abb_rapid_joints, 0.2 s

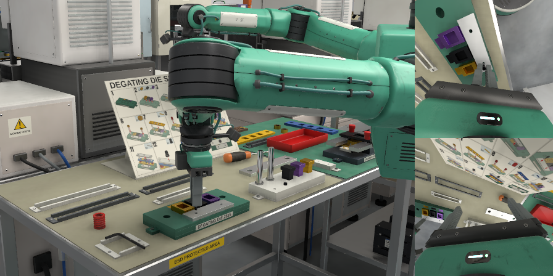R joints 104 42 -95 88 -80 94 -134, 646 -247 244, -1 0 -100, 0 -100 0, 110. L joints 101 37 -115 114 -89 70 104, 512 149 68, 0 0 -100, -49 87 0, 9. Torso joints 611. Base. Camera 181 1216 522, 27 -93 -27, -96 -28 1
T_ROB_R: MoveAbsJ [103.7,41.6,-95.1,88.0,-79.7,94.5,-133.6], vmax, fine, tool0;
T_ROB_R: g_MoveTo 110.0;
T_ROB_L: MoveAbsJ [100.7,37.4,-114.7,113.7,-89.5,70.0,104.1], vmax, fine, tool0;
T_ROB_L: g_MoveTo 8.6;
Set_torso [611.3];
Set_base [0.0,0.0,0.0];

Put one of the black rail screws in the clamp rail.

T_ROB_L: MoveAbsJ [100.5,37.3,-114.7,113.7,-89.7,69.9,104.1], vmax, fine, tool0;
T_ROB_L: g_MoveTo 0.0;
Set_base [0.1,0.0,0.0];
